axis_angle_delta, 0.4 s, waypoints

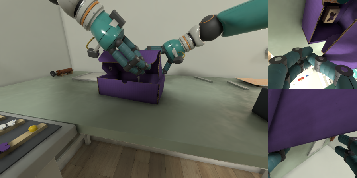R 624 99 898, 6 82 -56, -47 52 71, 84, tips 0 -49 146, 12 54 146, -12 50 147. L 466 86 925, 40 -62 -67, 91 15 39, 0, tips 0 0 142, 12 -7 147, -12 -6 147. Base. Head 17 21. Camera 186 27 964, 90 27 -35, 29 -96 0

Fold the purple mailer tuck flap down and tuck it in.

right position: -0.5 0.2 -0.4; rotation: -0.82 -0.04 0.57 0.8; gripper: 6.4; thumb: 0.0 0.5 0.0; index: 0.0 -1.0 0.1; middle: 0.0 -0.6 0.0
left position: 1.9 -0.2 0.1; rotation: -0.19 0.34 0.92 15.8; gripper: 0.0; thumb: 0.0 -0.5 -0.3; index: 0.0 1.0 -0.4; middle: 0.0 1.0 -0.5
base: 0.0 0.0 0.0
